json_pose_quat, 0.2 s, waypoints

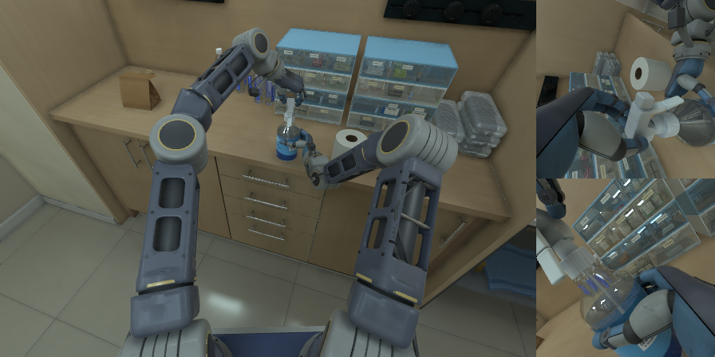R 867 -89 90, 55 83 0, 83 -55 0, 70, tips 13 -2 105, 18 80 106, 4 81 106, -11 80 102. L 869 -90 221, 41 -6 -91, 15 99 0, 26, tips 13 -19 104, 20 -59 105, 5 -56 106, -9 -37 47. Camera 143 -2 633, 69 -2 -72, -2 -100 0
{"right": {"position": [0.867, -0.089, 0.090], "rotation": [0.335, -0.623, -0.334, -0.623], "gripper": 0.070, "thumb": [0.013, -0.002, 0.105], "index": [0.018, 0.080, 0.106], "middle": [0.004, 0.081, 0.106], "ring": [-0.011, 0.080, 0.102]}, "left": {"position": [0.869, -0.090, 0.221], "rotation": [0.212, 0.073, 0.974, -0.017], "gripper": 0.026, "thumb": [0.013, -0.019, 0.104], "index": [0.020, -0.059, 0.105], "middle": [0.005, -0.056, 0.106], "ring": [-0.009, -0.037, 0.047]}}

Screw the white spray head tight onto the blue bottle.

{"right": {"position": [0.868, -0.090, 0.089], "rotation": [0.334, -0.623, -0.334, -0.623], "gripper": 0.055, "thumb": [0.013, 0.042, 0.099], "index": [0.017, 0.054, 0.106], "middle": [0.004, 0.066, 0.105], "ring": [-0.011, 0.073, 0.103]}, "left": {"position": [0.869, -0.090, 0.235], "rotation": [0.198, 0.024, 0.980, -0.007], "gripper": 0.041, "thumb": [0.013, -0.012, 0.105], "index": [0.020, -0.066, 0.105], "middle": [0.005, -0.067, 0.105], "ring": [-0.009, -0.035, 0.051]}}
